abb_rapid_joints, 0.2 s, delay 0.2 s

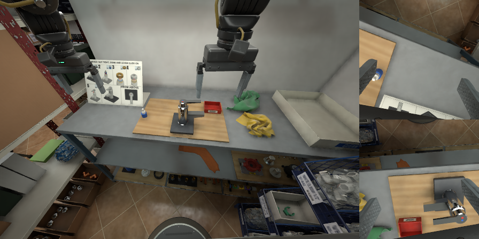R joints 140 18 -102 103 -84 47 173, 438 -132 350, 0 0 -100, 0 100 0, 110. L joints 139 29 -130 85 -84 42 134, 541 328 310, 0 0 -100, 0 100 0, 110. Torso joints 722. Base. Camera 132 -4 541, 72 -3 -70, -4 -100 0
T_ROB_R: MoveAbsJ [140.2,17.9,-102.4,103.1,-83.6,47.1,172.6], vmax, fine, tool0;
T_ROB_R: g_MoveTo 110.0;
T_ROB_L: MoveAbsJ [139.0,28.6,-129.6,85.0,-83.8,42.2,133.5], vmax, fine, tool0;
T_ROB_L: g_MoveTo 110.0;
Set_torso [721.5];
Set_base [0.0,0.0,0.0];

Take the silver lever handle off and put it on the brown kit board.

T_ROB_R: MoveAbsJ [140.2,17.6,-102.3,103.0,-83.6,47.2,172.8], vmax, fine, tool0;
T_ROB_L: MoveAbsJ [139.1,28.9,-129.6,85.2,-83.8,42.2,133.5], vmax, fine, tool0;
Set_base [62.0,6.5,12.6];
